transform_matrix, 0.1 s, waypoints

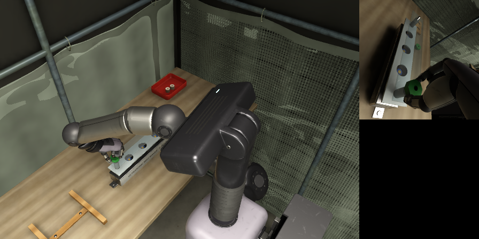R 492 -39 129, 0 0 -100, -44 -90 0, 15, tips 12 20 105, 12 57 105, 5 37 53, -9 36 47. Base. Camera -101 347 977, 44 -55 -71, -79 -62 -1
matrix: 0.899 -0.439 0.005 0.492 -0.439 -0.899 -0.001 -0.039 0.005 -0.001 -1.000 0.129; gripper: 0.015; thumb: 0.012 0.020 0.105; index: 0.012 0.057 0.105; middle: 0.005 0.037 0.053; ring: -0.009 0.036 0.047
base: 0.000 0.000 0.000

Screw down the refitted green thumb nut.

matrix: 0.912 -0.411 0.004 0.492 -0.411 -0.912 0.000 -0.039 0.004 -0.001 -1.000 0.129; gripper: 0.000; thumb: 0.013 0.027 0.104; index: 0.013 0.051 0.104; middle: 0.005 0.038 0.053; ring: -0.008 0.035 0.047
